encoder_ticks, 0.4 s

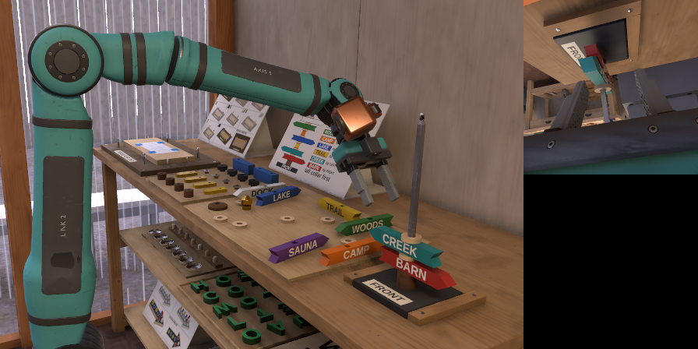R joints 18 -1 106 -42 72 92, 593 -322 970, -8 -65 -76, 99 -13 0, 58. Camera -241 -982 1288, 61 75 -26, 78 -62 1
2251,2036,3249,1565,2870,3098,58

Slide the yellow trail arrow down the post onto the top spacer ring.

2122,2079,3200,1635,2952,3183,46
